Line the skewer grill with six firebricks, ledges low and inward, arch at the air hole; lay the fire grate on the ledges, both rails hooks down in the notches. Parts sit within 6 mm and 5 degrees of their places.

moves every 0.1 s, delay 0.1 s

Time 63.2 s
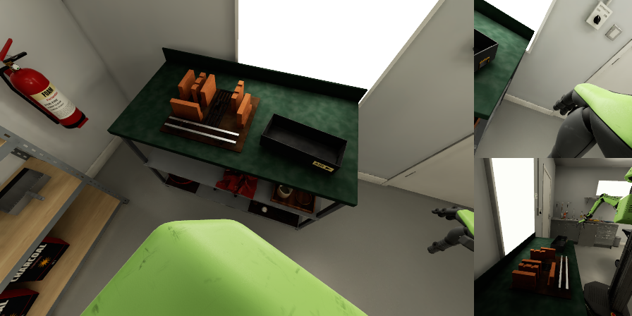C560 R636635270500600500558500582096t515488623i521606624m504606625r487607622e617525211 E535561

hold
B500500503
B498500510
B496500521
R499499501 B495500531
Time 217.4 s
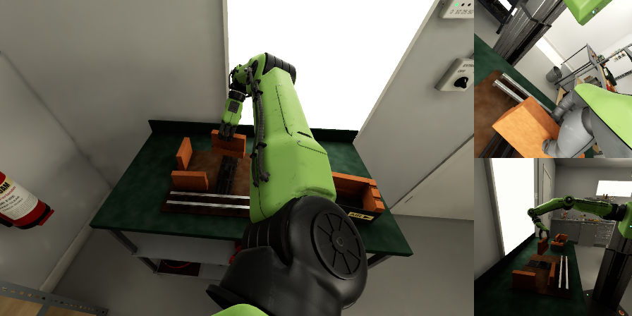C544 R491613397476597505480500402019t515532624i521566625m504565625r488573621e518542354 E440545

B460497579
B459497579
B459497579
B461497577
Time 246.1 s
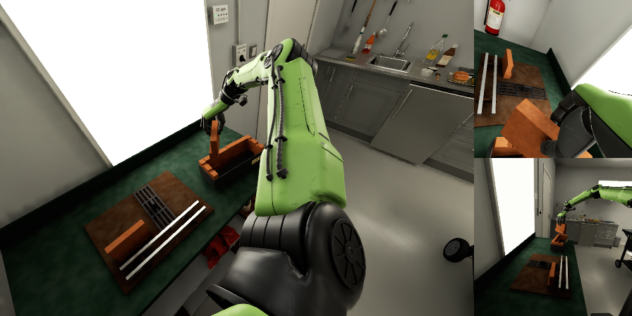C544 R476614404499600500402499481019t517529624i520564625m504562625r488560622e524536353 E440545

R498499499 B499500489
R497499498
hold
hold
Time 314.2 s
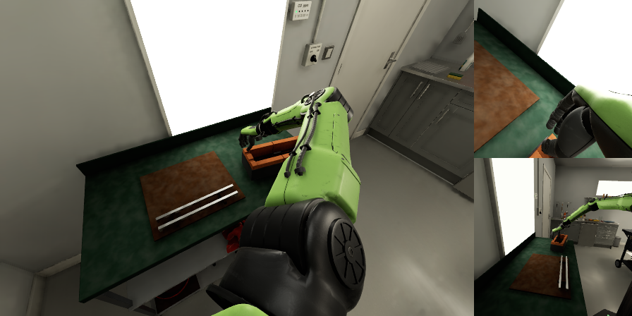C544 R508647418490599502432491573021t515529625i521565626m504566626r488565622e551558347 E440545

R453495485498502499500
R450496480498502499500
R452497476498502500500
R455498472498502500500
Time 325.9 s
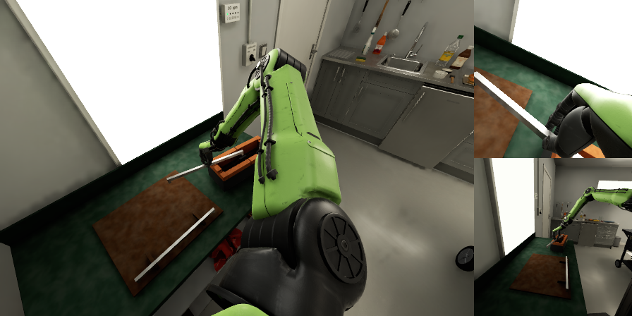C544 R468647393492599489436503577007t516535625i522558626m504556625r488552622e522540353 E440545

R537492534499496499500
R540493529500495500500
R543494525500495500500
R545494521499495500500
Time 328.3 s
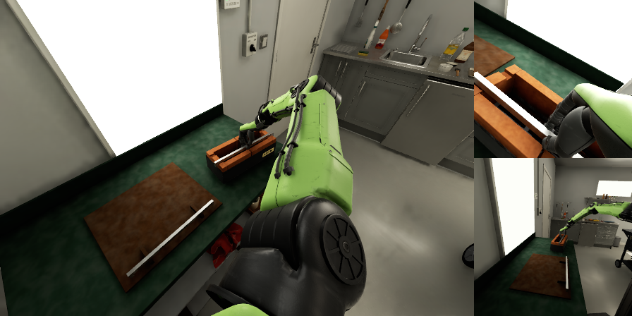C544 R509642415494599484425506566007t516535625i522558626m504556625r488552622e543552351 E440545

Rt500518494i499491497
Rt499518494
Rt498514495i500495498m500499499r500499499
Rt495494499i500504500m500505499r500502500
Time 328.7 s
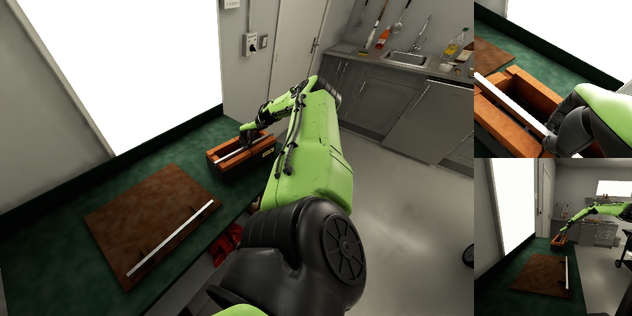C544 R510642415494599484425506565007t516535625i521558626m504555625r488552622e543553350 E440545

Rt495493499i501504500m500505500r500503500
R500501500t495492499i500505501m501505500
R500502500t496490500i500501500m500502500r500501500
Rt499491501i500499500m500499500r500499500
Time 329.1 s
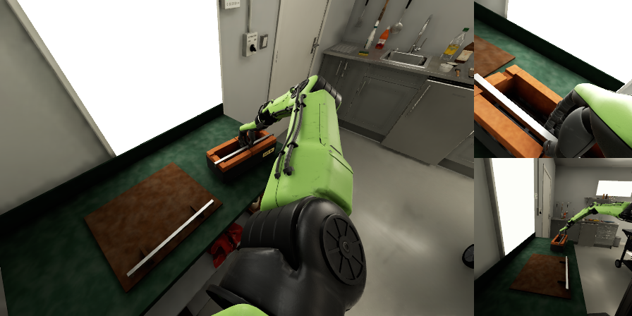C544 R510642415494599484425506565016t513531623i522563627m504561625r488555622e544553350 E440545

R501502499t503494503i500497500
Rt507501503
Rt507502502r500499500
Rt507501501
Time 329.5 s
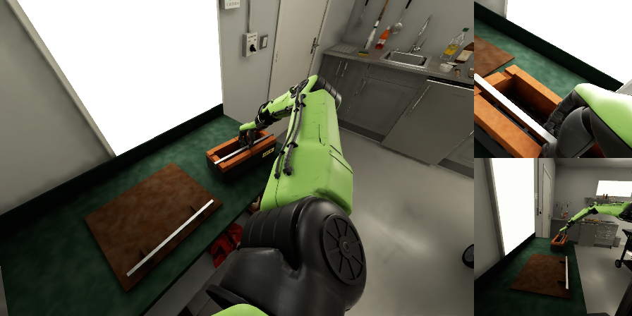C544 R510642416495599485425506566018t514528625i522561627m504560625r488554622e543553351 E440545

hold
hold
Rt504500500
R499501498t503500500
R499494498t502500500e502493499
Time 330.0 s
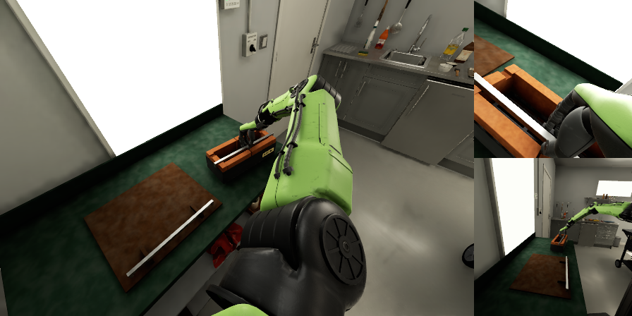C544 R510642416495599484425506565016t516529625i522561627m504560625r488553622e543553351 E440545

R499485499t499500500e502484499
R500480498t501500500i500501499r500501500e502480499
R501483498t503500500i500504500r500502500e501483500
R500490499e501491500
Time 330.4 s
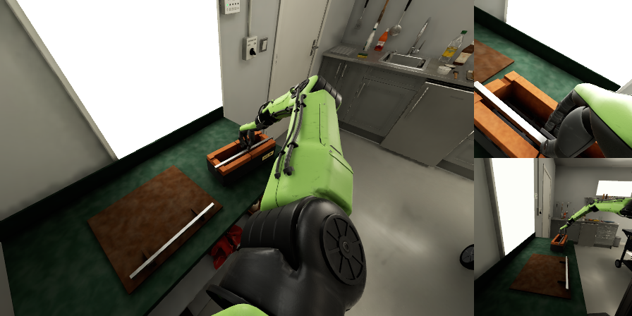C544 R510642415494599484425506565017t517529625i522561626m504560625r488554622e544554350 E440545

Ri499502500r500502500
Ri499501499
hold
Ri500500499
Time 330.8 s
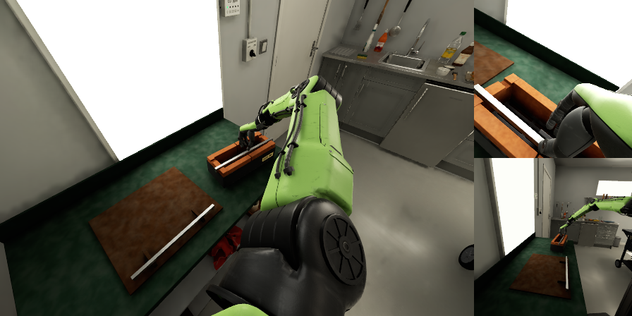C544 R510643415494599484425506566018t520529625i521564626m504560625r488556622e544553350 E440545

hold
Ri500499500 B493500507
R500500500 B479500522
R500499499 B464499535
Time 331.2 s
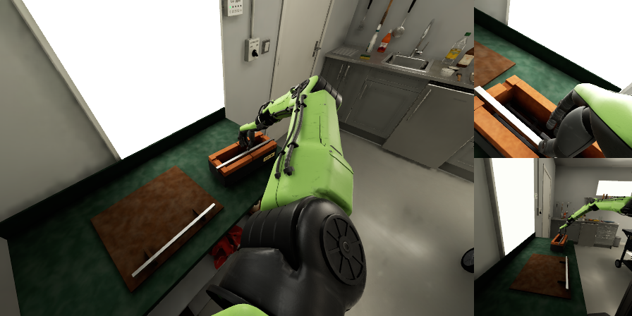C545 R510643415494599484425506566018t520529625i521564626m504560625r488556622e545553350 E440545

R502498497 B453499542
R503498496 B448499546
R501499498 B449499547
B457499541
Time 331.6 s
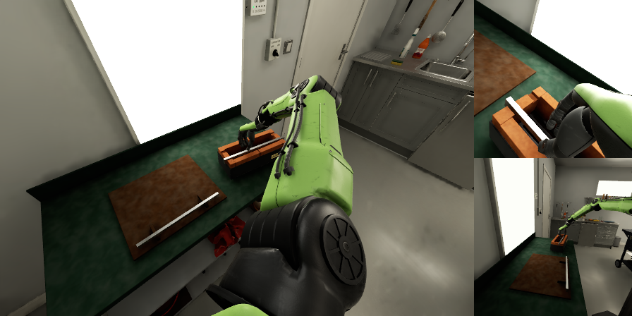C544 R509642415494599484425506566018t520529625i521563626m504560625r488556622e543553352 E440545

B471500528
R498501502 B488501511
R500501502
hold
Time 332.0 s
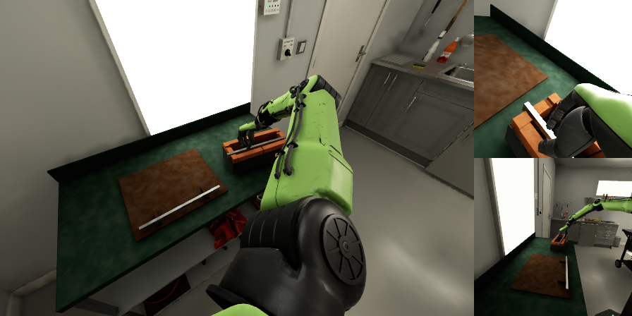C544 R509642415494599484425506565018t520529625i521563626m504560625r488556622e543553351 E440545

hold
hold
hold
hold
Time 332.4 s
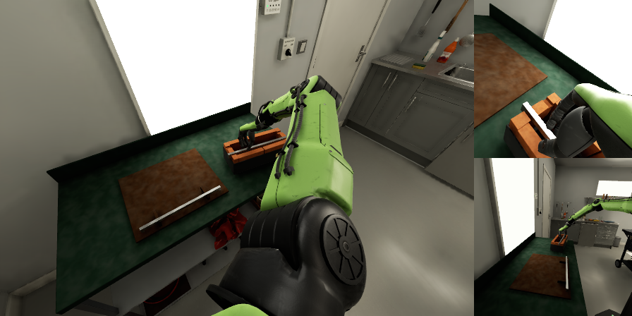C544 R510642415494599484425506566018t520529625i521563626m504560625r488556622e544553350 E440545

hold
hold
hold
R489499498t495500499i500501500m500505501r500509500 B500500500
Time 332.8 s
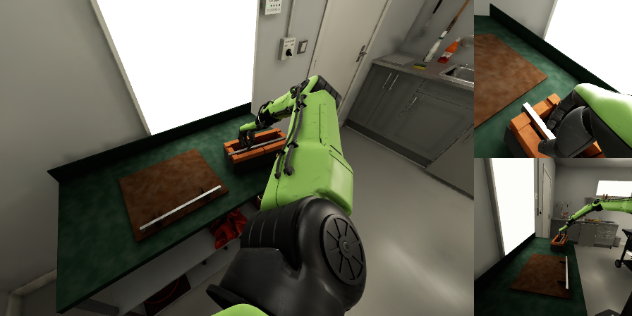C544 R510642415494599484425506566018t520529625i521563626m504560625r488556622e544553350 E440545

R475499496500501500500t495496499i500505500m500509501r500508500
R461500493500502499500m500508500r500509500
R451500489501502499500r500506500
R448500484501502499500
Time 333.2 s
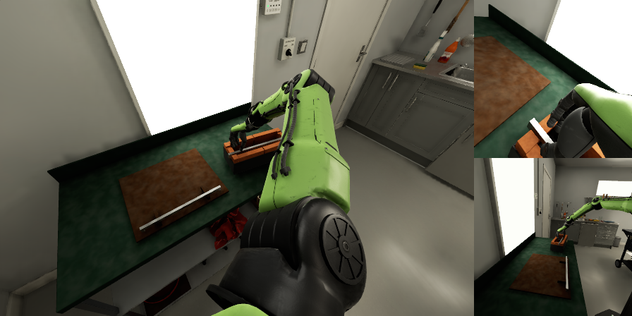C544 R497642413495599484426507567027t515526624i521568626m504568625r488565622e539550351 E440545

R449500481501502500500
R451500477502502500500r500501500
R453499474502502500500
R455499470501502500500
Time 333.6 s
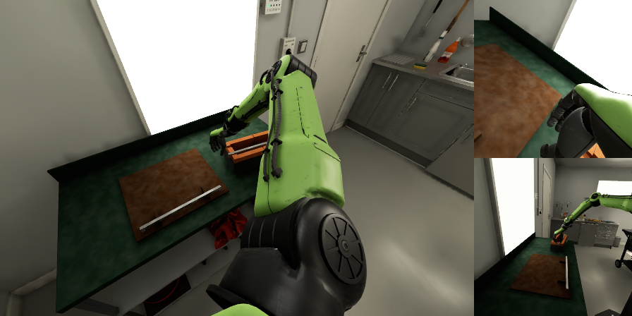C544 R475642404495599487428506569028t515525624i521568626m504569625r488568622e528543353 E440545

R457499466501502501500
R461499463502502501500
R464499460502502501500
R468499457501502501500
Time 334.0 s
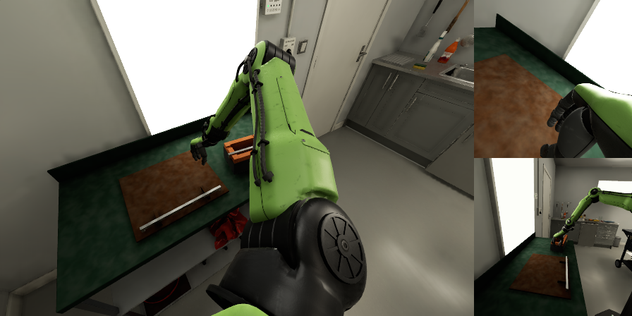C544 R457642389494599490430504572029t515525624i521568626m504569625r488569622e515536353 E440545

R472499454501502501500
R477499451501501501500
R482499450501501501500
R489498456500501501500
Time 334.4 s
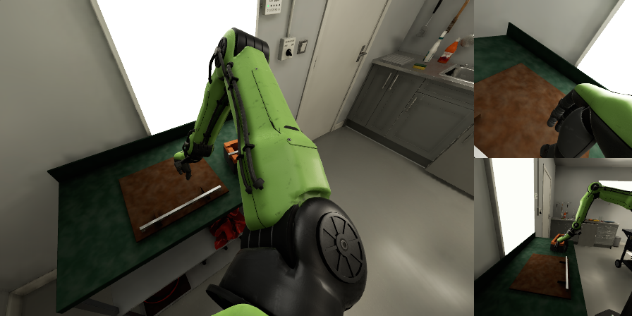C544 R445643369493599492432501573029t515525624i521568626m504569625r488569622e501531351 E440545

R494498463500501501500
R497499473
R499499482
R499499491
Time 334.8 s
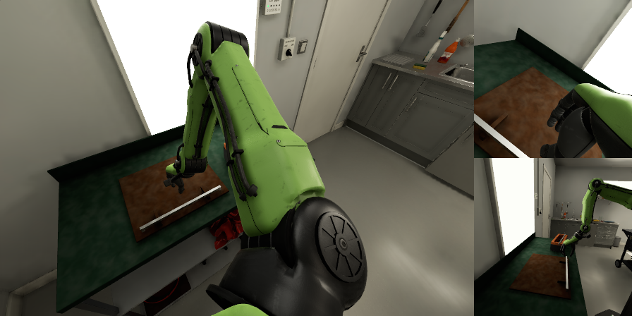C544 R443642355491599492433500574029t515525624i521568626m504569625r488569622e491527347 E440545

hold
hold
hold
R500500500
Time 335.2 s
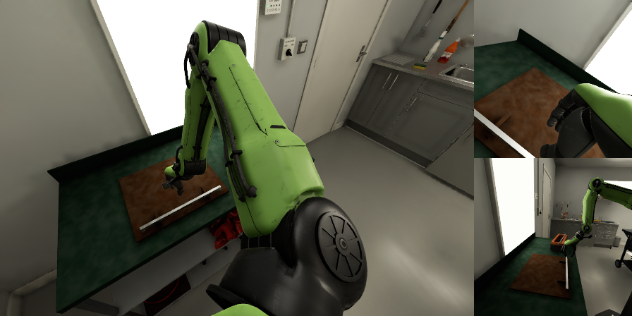C544 R442642353491599492433500574029t515525624i521568626m504569625r488569622e490527347 E440545

R500503499e500504500
R500510499500500500500e500510500
R500518500e500518500
R500524500e497523500
